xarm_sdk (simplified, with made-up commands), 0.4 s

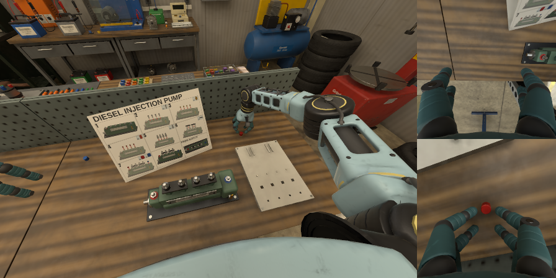R 595 -308 29, 0 0 -100, 27 96 0, 29, tips 19 -23 131, 19 22 132, -19 23 132, -19 -23 131. L 316 398 306, 0 0 -100, 0 -100 0, 112, tips 19 66 131, 19 -66 131, -19 -66 131, -19 66 131. Base. Head -13 52. Camera 127 -16 597, 60 -14 -78, -22 -98 0
right.set_servo_cartesian([595.2, -308.0, 28.9, 179.9, -0.3, 164.5])
right.set_gripper_position(219)
right.move_thumb(18.7, -22.7, 131.1)
right.move_index(18.6, 22.2, 131.5)
right.move_middle(-18.6, 22.5, 131.6)
right.move_ring(-18.6, -22.7, 131.0)
left.set_servo_cartesian([315.6, 397.6, 305.9, -180.0, 0.1, 0.0])
left.set_gripper_position(850)
left.move_thumb(18.6, 66.1, 131.0)
left.move_index(18.6, -66.1, 131.0)
left.move_middle(-18.6, -66.1, 131.0)
left.move_ring(-18.6, 66.1, 131.0)
base.move(0.0, 0.0, 0.0)
head.move(-12.7, 51.6)

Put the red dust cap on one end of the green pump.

right.set_servo_cartesian([595.9, -307.1, 18.6, 179.9, -0.1, 164.5])
right.set_gripper_position(92)
right.move_thumb(18.7, -14.8, 131.2)
right.move_index(18.6, 14.1, 131.6)
right.move_middle(-18.6, 14.5, 131.6)
right.move_ring(-18.6, -14.8, 131.0)
left.set_servo_cartesian([315.6, 397.4, 306.0, -180.0, 0.1, 0.0])
base.move(-0.1, 0.0, 0.0)
